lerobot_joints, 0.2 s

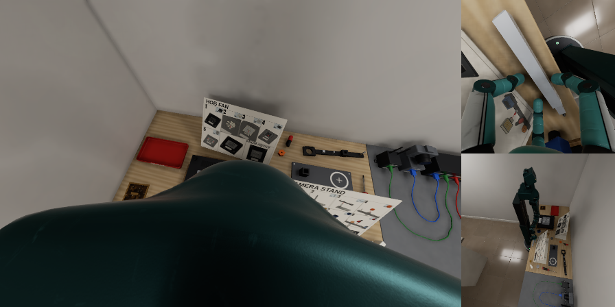R joints 100 -18 110 26 -60 136, 81 -248 859, 0 0 -100, -46 89 0, 53, tips 0 -35 152, 30 17 152, -30 17 152. Torso joints 819. Base. Camera 89 10 1691, 40 7 -91, 17 -99 0
{"j1.pos": 99.6, "j2.pos": -18.5, "j3.pos": 109.7, "j4.pos": 26.4, "j5.pos": -60.2, "j6.pos": 136.1, "grip.pos": 36, "thumb_x.pos": 0.0, "thumb_y.pos": -35.5, "thumb_z.pos": 152.1, "index_x.pos": 30.1, "index_y.pos": 17.4, "index_z.pos": 152.2, "middle_x.pos": -30.1, "middle_y.pos": 17.4, "middle_z.pos": 152.2, "t1.pos": 819.3, "forward.pos": 0.0, "left.pos": 0.0, "turn_left.pos": 0.0}

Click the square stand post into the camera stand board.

{"j1.pos": 99.6, "j2.pos": -18.4, "j3.pos": 108.6, "j4.pos": 26.7, "j5.pos": -59.2, "j6.pos": 135.5, "grip.pos": 36, "thumb_x.pos": 0.0, "thumb_y.pos": -35.6, "thumb_z.pos": 152.1, "index_x.pos": 30.3, "index_y.pos": 17.6, "index_z.pos": 152.3, "middle_x.pos": -30.3, "middle_y.pos": 17.6, "middle_z.pos": 152.3, "t1.pos": 819.3, "forward.pos": 0.0, "left.pos": 0.0, "turn_left.pos": 0.0}
